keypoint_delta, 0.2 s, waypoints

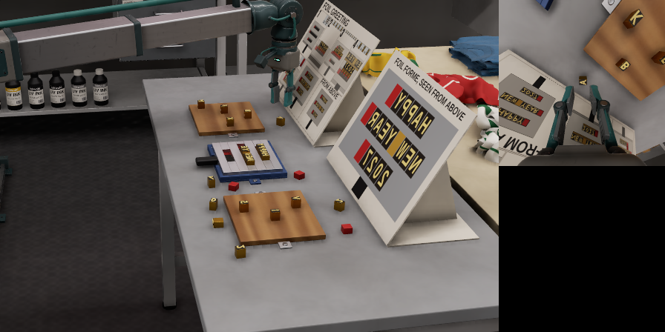R 95 733 2017, -1 100 -1, -80 0 60, 27. Base. Camera 808, 1 42 91, 100 -2 0

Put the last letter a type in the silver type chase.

R501524508502500500503500502 B500500500
